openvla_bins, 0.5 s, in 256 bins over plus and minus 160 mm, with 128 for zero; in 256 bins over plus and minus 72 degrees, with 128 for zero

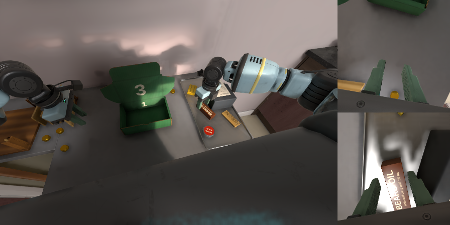R 176 -44 646, 0 57 82, 82 -47 33, 47. L -332 21 481, 13 49 86, 26 82 -50, 29. Base. Head -14 56. Camera 1355, 0 -57 -83

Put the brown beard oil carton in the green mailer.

128 138 142 128 128 128 75 128 128 128 128 128 128 68 128 128 128 128 128
